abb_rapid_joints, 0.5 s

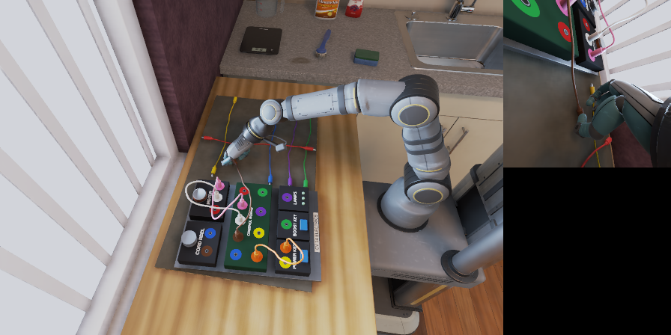R joints 8 21 -2 96 36 31 -81, 580 -44 926, 19 -24 -95, 78 63 0, 11, tips 14 23 91, 14 56 92, 5 37 62. Torso joints 466. Base. Camera 448 507 1623, 9 -61 -79, -99 -14 -1
MoveAbsJ [8.4,20.9,-2.5,96.0,36.5,31.4,-81.3], vmax, fine, tool0;
g_MoveTo 10.8;
Set_thumb [14.3,22.7,90.6];
Set_index [14.4,55.7,91.8];
Set_middle [5.2,36.5,61.9];
Set_torso [465.7];
Set_base [0.0,0.0,0.0];

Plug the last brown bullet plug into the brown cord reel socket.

MoveAbsJ [11.6,23.2,-0.3,94.9,40.1,33.2,-86.8], vmax, fine, tool0;
Set_thumb [13.7,22.6,90.9];
Set_index [13.8,56.2,91.5];
Set_middle [5.2,36.6,62.1];
